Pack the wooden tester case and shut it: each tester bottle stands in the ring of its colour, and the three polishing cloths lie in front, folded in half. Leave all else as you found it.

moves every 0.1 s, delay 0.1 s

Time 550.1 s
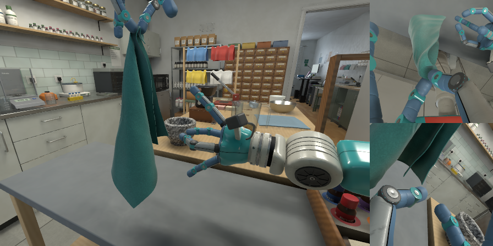C517 R501536334411500546546500589016t500485622i595500610m500514622r407500611e608527270 L481485324500600500572500569000t500504624i576500622m500492623r417500619e423429280 E500517

R487498504500490500500t500501499i501500500m500498499r497500497
R487498505500489500500t500494503m500508504r498500498
R487499504500491500500
R486498504500494500500m500507504r497500498
R485499504t500499501i501500499
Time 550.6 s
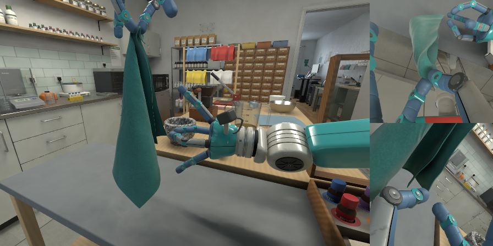C517 R494536337405500530530500595013t500486622i595500609m500512622r409500613e602513283 L481485324500600500572500569000t500504624i576500622m500492623r417500619e423429280 E500517

R486499504500499500500r497500497
R487499503r496500496
R488498503
R491498502
R494499501
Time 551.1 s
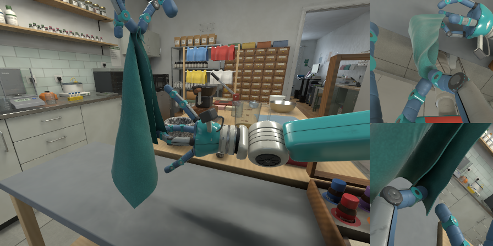C517 R487536339404500527527500596017t500485623i596500608m500515623r405500609e595512286 L481485324500600500572500569000t500504624i576500622m500492623r417500619e423429280 E500517

hold
hold
R500498499
hold
hold
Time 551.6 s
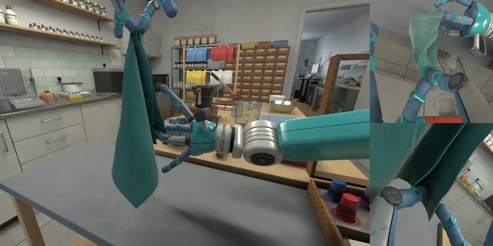C517 R485536340404500527527500596017t500485623i596500608m500515623r404500608e593512287 L481485324500600500572500569000t500504624i576500622m500492623r417500619e423429280 E500517

hold
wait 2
Rt500505500m500495500
hold
Rt500505500m500494500
Rt500506500m500494500
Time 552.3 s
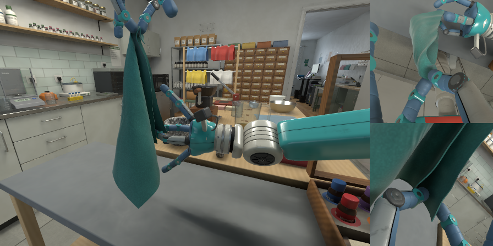C517 R485536340404500527527500596011t500488623i596500608m500513624r404500608e593512287 L481485324500600500572500569000t500504624i576500622m500492623r417500619e423429280 E500517

Rt500505500m500494500
Rt500506500m500494500
Rt500506499m500492501
Rt500506499m500492501
Rt500506499m500491499
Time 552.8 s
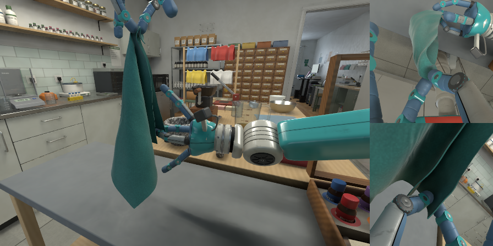C517 R485536340404500527527500596000t500494624i596500608m500507625r404500608e593512287 L481485324500600500572500569000t500504624i576500622m500492623r417500619e423429280 E500517

Rt500512492i498500502m500478488r502500502
Rt500522484i496500503m500463475r503500503
Rt500529477i495500504m500454462r505500504
Rt500528478i495500504m500456463r505500504
Ri495500504r505500504
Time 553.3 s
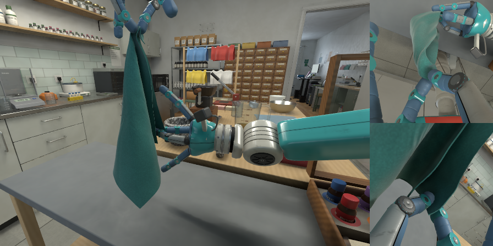C517 R485536340404500527527500596000t500495624i592500611m500503627r407500611e593512287 L481485324500600500572500569000t500504624i576500622m500492623r417500619e423429280 E500517

Ri495500504r505500504
Ri494500504r506500504
Ri494500504r506500504
Ri494500504r506500504
Ri494500503r506500503
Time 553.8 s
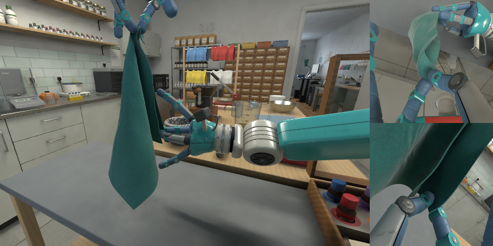C517 R485536340404500527527500596000t500495624i585500617m500503627r414500616e593512287 L481485324500600500572500569000t500504624i576500622m500492623r417500619e423429280 E500517

Ri494500503r506500503
Ri495500503r505500503
Ri495500502r505500503
Rr504500502
Rr502500501
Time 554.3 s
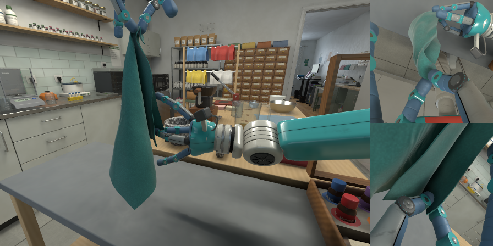C517 R485536340404500527527500596000t500495624i578500621m500503627r422500621e593512287 L481485324500600500572500569000t500504624i576500622m500492623r417500619e423429280 E500517

Rr501500500
hold
hold
hold
hold
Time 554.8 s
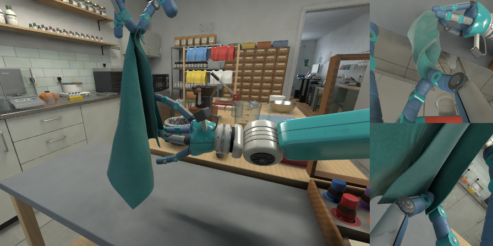C517 R485536340404500527527500596000t500495624i575500622m500503627r424500622e593512287 L481485324500600500572500569000t500504624i576500622m500492623r417500619e423429280 E500517

hold
hold
hold
hold
hold
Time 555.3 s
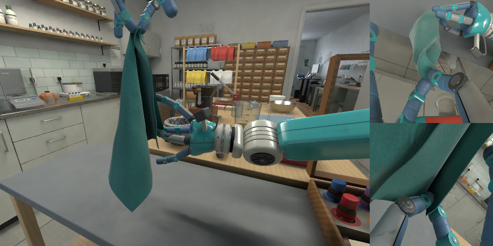C517 R485536340404500527527500596000t500495624i575500622m500503627r424500622e593512287 L481485324500600500572500569000t500504624i576500622m500492623r417500619e423429280 E500517

hold
hold
hold
hold
hold
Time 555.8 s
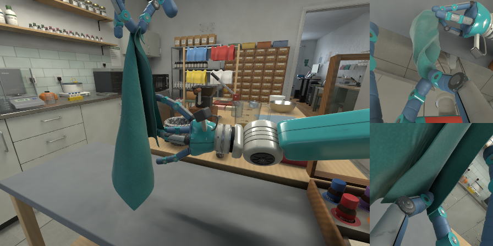C517 R485536340404500527527500596000t500495624i575500622m500503627r424500622e593512287 L481485324500600500572500569000t500504624i576500622m500492623r417500619e423429280 E500517

hold
hold
hold
hold
hold
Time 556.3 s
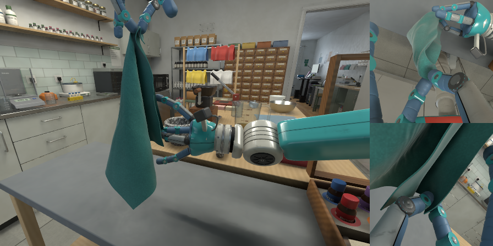C517 R485536340404500527527500596000t500495624i575500622m500503627r424500622e593512287 L481485324500600500572500569000t500504624i576500622m500492623r417500619e423429280 E500517

hold
hold
hold
hold
hold
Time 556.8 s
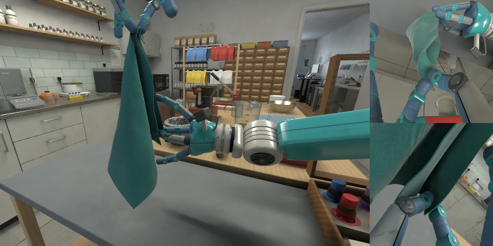C517 R485536340404500527527500596000t500495624i575500622m500503627r424500622e593512287 L481485324500600500572500569000t500504624i576500622m500492623r417500619e423429280 E500517

hold
hold
hold
hold
hold
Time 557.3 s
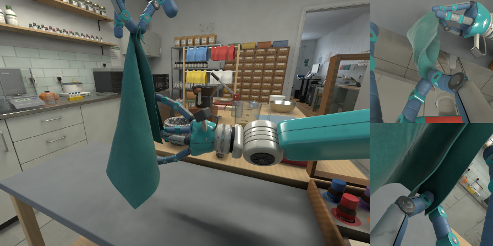C517 R485536340404500527527500596000t500495624i575500622m500503627r424500622e593512287 L481485324500600500572500569000t500504624i576500622m500492623r417500619e423429280 E500517

hold
hold
hold
hold
hold
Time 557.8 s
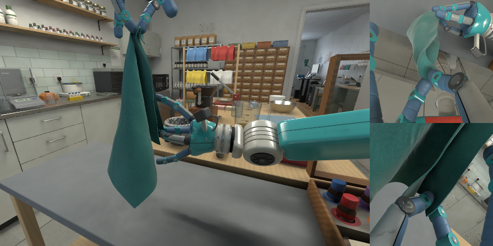C517 R485536340404500527527500596000t500495624i575500622m500503627r424500622e593512287 L481485324500600500572500569000t500504624i576500622m500492623r417500619e423429280 E500517

hold
hold
hold
hold
hold
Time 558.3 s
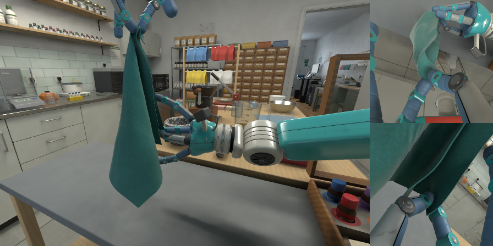C517 R485536340404500527527500596000t500495624i575500622m500503627r424500622e593512287 L481485324500600500572500569000t500504624i576500622m500492623r417500619e423429280 E500517

hold
hold
hold
hold
hold
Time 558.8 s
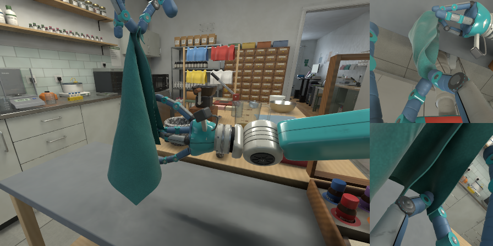C517 R485536340404500527527500596000t500495624i575500622m500503627r424500622e593512287 L481485324500600500572500569000t500504624i576500622m500492623r417500619e423429280 E500517

hold
hold
hold
hold
hold
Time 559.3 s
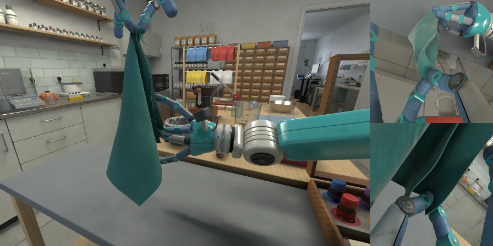C517 R485536340404500527527500596000t500495624i575500622m500503627r424500622e593512287 L481485324500600500572500569000t500504624i576500622m500492623r417500619e423429280 E500517

hold
hold
hold
hold
hold
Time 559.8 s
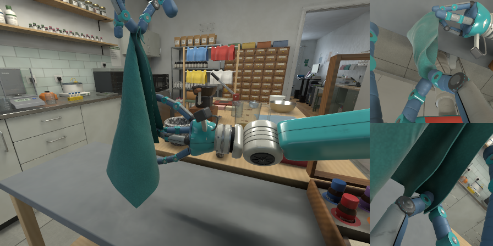C517 R485536340404500527527500596000t500495624i575500622m500503627r424500622e593512287 L481485324500600500572500569000t500504624i576500622m500492623r417500619e423429280 E500517

hold
hold
hold
hold
hold
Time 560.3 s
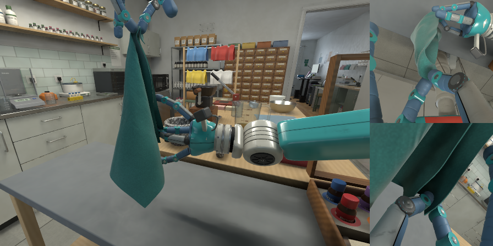C517 R485536340404500527527500596000t500495624i575500622m500503627r424500622e593512287 L481485324500600500572500569000t500504624i576500622m500492623r417500619e423429280 E500517

hold
hold
hold
hold
hold
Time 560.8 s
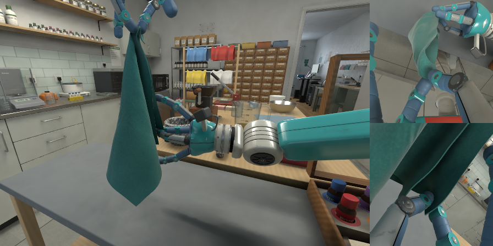C517 R485536340404500527527500596000t500495624i575500622m500503627r424500622e593512287 L481485324500600500572500569000t500504624i576500622m500492623r417500619e423429280 E500517

hold
hold
hold
hold
hold
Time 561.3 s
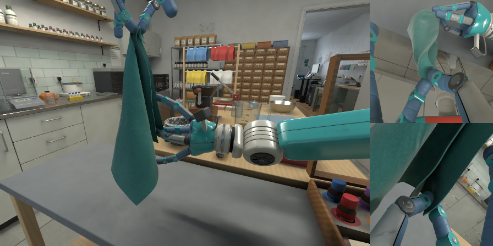C517 R485536340404500527527500596000t500495624i575500622m500503627r424500622e593512287 L481485324500600500572500569000t500504624i576500622m500492623r417500619e423429280 E500517

hold
hold
hold
hold
hold
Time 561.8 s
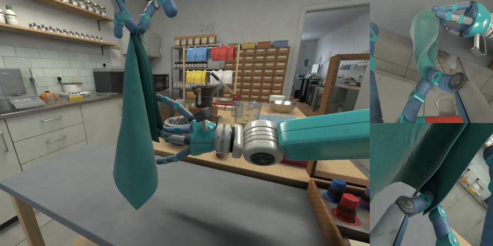C517 R485536340404500527527500596000t500495624i575500622m500503627r424500622e593512287 L481485324500600500572500569000t500504624i576500622m500492623r417500619e423429280 E500517

hold
hold
hold
hold
hold
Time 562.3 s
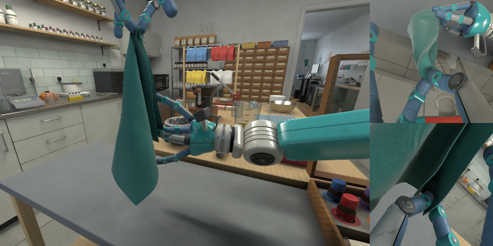C517 R485536340404500527527500596000t500495624i575500622m500503627r424500622e593512287 L481485324500600500572500569000t500504624i576500622m500492623r417500619e423429280 E500517

hold
hold
hold
hold
hold
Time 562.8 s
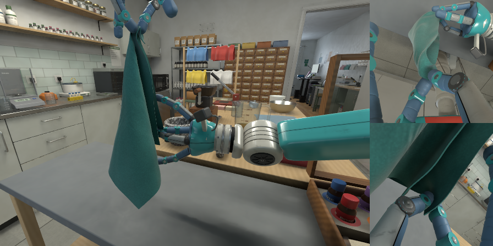C517 R485536340404500527527500596000t500495624i575500622m500503627r424500622e593512287 L481485324500600500572500569000t500504624i576500622m500492623r417500619e423429280 E500517

hold
hold
hold
hold
hold
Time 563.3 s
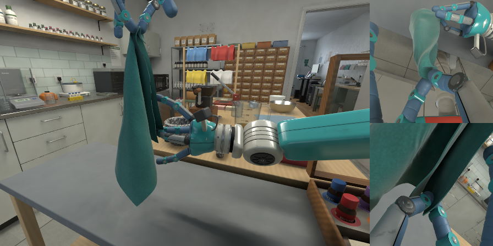C517 R485536340404500527527500596000t500495624i575500622m500503627r424500622e593512287 L481485324500600500572500569000t500504624i576500622m500492623r417500619e423429280 E500517

hold
hold
hold
hold
hold
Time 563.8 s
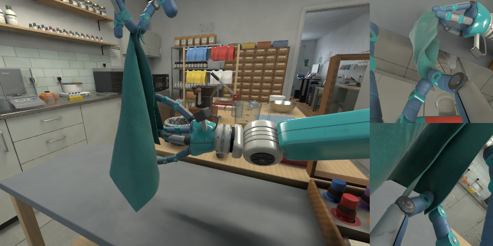C517 R485536340404500527527500596000t500495624i575500622m500503627r424500622e593512287 L481485324500600500572500569000t500504624i576500622m500492623r417500619e423429280 E500517

hold
hold
hold
hold
hold
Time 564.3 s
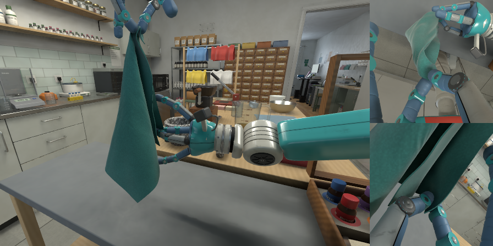C517 R485536340404500527527500596000t500495624i575500622m500503627r424500622e593512287 L481485324500600500572500569000t500504624i576500622m500492623r417500619e423429280 E500517

hold
hold
hold
hold
hold
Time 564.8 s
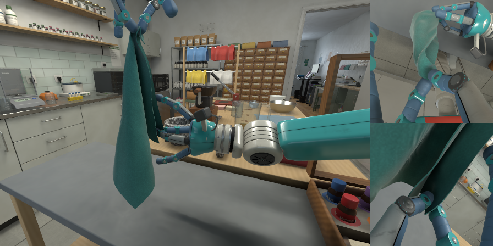C517 R485536340404500527527500596000t500495624i575500622m500503627r424500622e593512287 L481485324500600500572500569000t500504624i576500622m500492623r417500619e423429280 E500517

hold
hold
hold
hold
hold
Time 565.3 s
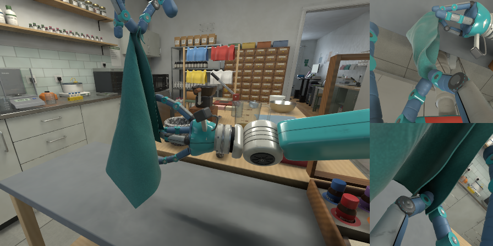C517 R485536340404500527527500596000t500495624i575500622m500503627r424500622e593512287 L481485324500600500572500569000t500504624i576500622m500492623r417500619e423429280 E500517

hold
hold
hold
hold
hold
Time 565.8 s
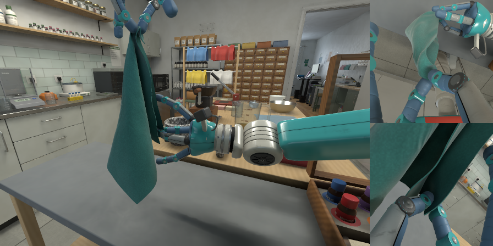C517 R485536340404500527527500596000t500495624i575500622m500503627r424500622e593512287 L481485324500600500572500569000t500504624i576500622m500492623r417500619e423429280 E500517

hold
hold
hold
hold
hold
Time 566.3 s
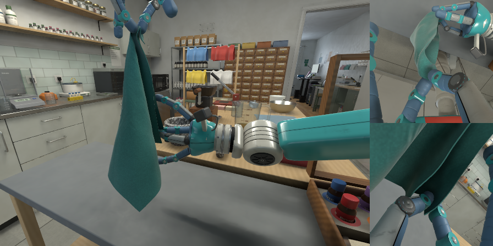C517 R485536340404500527527500596000t500495624i575500622m500503627r424500622e593512287 L481485324500600500572500569000t500504624i576500622m500492623r417500619e423429280 E500517

hold
hold
hold
R500498499500502500500 L500499499500502500500
R500497498500505500500 L500499498500504500500
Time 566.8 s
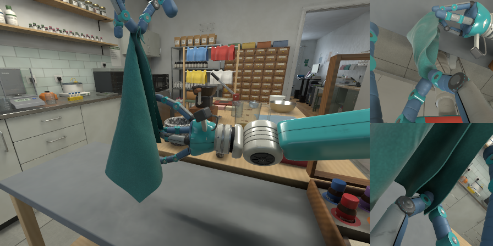C517 R485536340404500527527500596000t500495624i575500622m500503627r424500622e593512287 L481485324500600500572500569000t500504624i576500622m500492623r417500619e423429280 E500517

R500496497500509500500 L500498498500507500500
R501495496500513500500 L500498497500510500500
R501494495501515500500 L500499497500512500500
R501494495501516500500 L500499497500513500500
R501493496501517500500 L499498498500514500500
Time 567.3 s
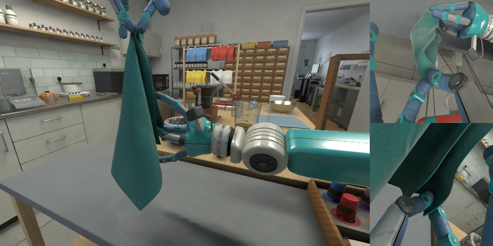C517 R485535339412500547547500588000t500495625i575500622m500503627r424500622e592534272 L481485324500600500583500556000t500504624i576500622m500492623r417500619e422431281 E500517

R503494497500517500500e469546457 L499498498500514500500
R507494498499515498500e473533465 L499499497500513500500
R511493497497513495500e480522474 L500499497500513500500
R514493496495507493500 L500499497500513500500
R515492495494501492500 L500498498501513500500
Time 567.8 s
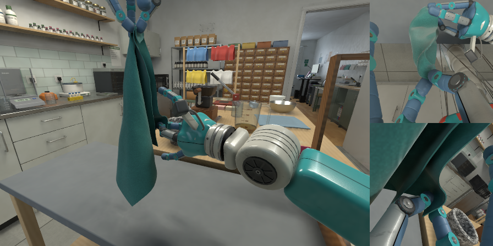C517 R488533338426505567567499574000t500495625i575500622m500502626r424500622e582549257 L481485323500600500594500535000t500504624i576500622m500492623r417500619e421432281 E500517

R515492495494499491500 L500499498500513500500
R515492495494498491500 L500499498500513500500
R515491495494498491500 L500498497500514500500
R515492495494498491500 L500498497500514500500
R515492494493498491500 L500499498500513500500
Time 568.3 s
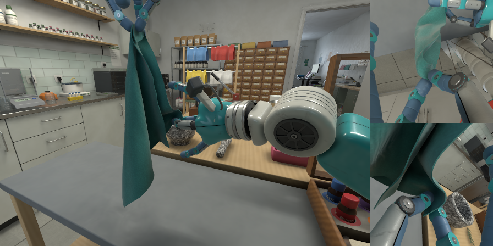C517 R497529336429524566567496574000t500495625i575500622m500503627r424500622e591543262 L481485322500600500599500510000t500504624i576500622m500492623r417500619e420433282 E500517

R514491495493498491500 L499499498500513500500e498500500
R514490495494498491500 L499499497500513500500
R514490495494497491500 L500498497500513500500
R514490495494495491500 L500498497500513500500
R513489495494494491500 L499498498500513500500
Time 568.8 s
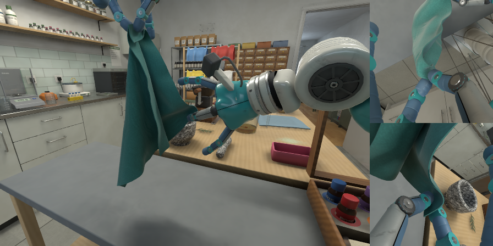C517 R505526333432544559563495577000t500495625i575500622m500503627r424500622e599533270 L481485321500600500599500485000t500504624i576500622m500492623r417500619e419434282 E500517

R513489495494494490500 L499499498500513500500
R513488495494493490500 L500499498500514500500
R513488495494493490500 L500499497500514500500
R512488494494493490500 L500498497500513500500
R511487494495493490500 L499499497500513500500
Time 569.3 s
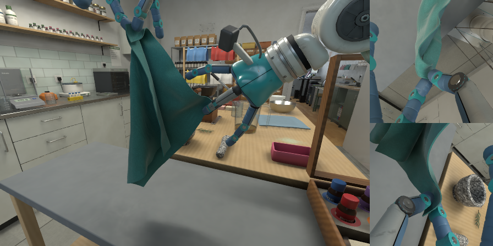C517 R513520330435561545553493585000t500495625i575500622m500503627r424500622e606519277 L480485321500600500592500461000t500504624i576500622m500492623r417500619e418435283 E500517

R511487494495493490500 L499500497500513500500
R511489494495493490500 L500501498500513500500
R511491495495493490500 L500503498500513500500
R510491494495494490500 L500504497500514500500
R509491494495494490500 L499504497500514500500e497501500
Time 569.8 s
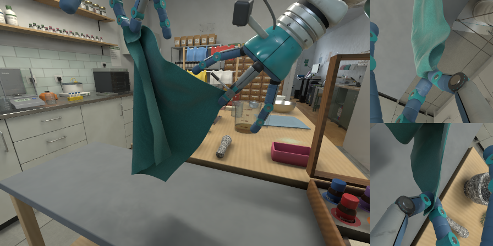C517 R519515327443577530539493592000t500495625i575500622m500503627r424500622e607507282 L480487320500600500579500439000t500504624i576500622m500492623r417500619e417437284 E500517

R509490494496493490500 L499504497500513500500
R508490493496493490500 L500504497501513500500
R507490493496493489500 L500504498500513500500
R507490494497493489500 L500504498500513500500
R507489494497493489500 L500504497500513500500
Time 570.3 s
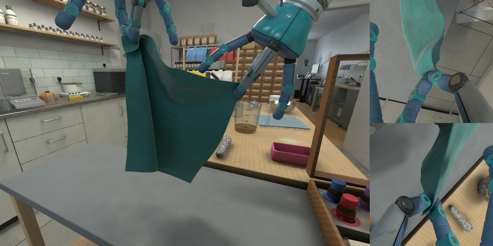C517 R524511324456588517527495596000t500495625i575500622m500503627r424500622e605497287 L480490319500600500561500421000t500504624i576500622m500492623r417500619e415439285 E500517

R506488493497494489500 L500504497500513500500
R505488492497494489500 L499504497500513500500
R504488492497493490500e493476506 L499504497500514500500
R504489493497493489500e497471504 L500504497500514500500
R504488493498493489500e495469503 L500504497500513500500e500505502
